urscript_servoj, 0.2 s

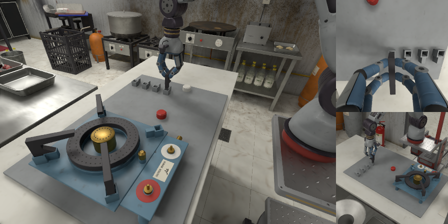R joints 10 29 103 1 48 -11, 827 -94 104, 1 1 -100, 100 1 1, 8, tips 18 -13 146, 18 11 146, -18 12 146, -18 -12 146. Torso joints 400. Base. Camera 553 557 417, 31 -74 -59, -91 -41 4
servoj([0.1752, 0.4991, 1.7921, 0.0096, 0.8420, -0.1958])
rq_move(238)
set_thumb([0.018, -0.013, 0.146])
set_index([0.018, 0.011, 0.146])
set_middle([-0.018, 0.012, 0.146])
set_ring([-0.018, -0.012, 0.146])
set_torso([0.400])
set_base([0.000, 0.000, 0.0000])

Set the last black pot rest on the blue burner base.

servoj([0.1307, 0.4398, 1.7931, 0.0010, 0.9061, -0.3112])
rq_move(255)
set_thumb([0.018, 0.002, 0.138])
set_index([0.018, -0.012, 0.134])
set_middle([-0.018, -0.010, 0.134])
set_ring([-0.018, 0.010, 0.135])
set_base([0.000, 0.000, 0.0001])
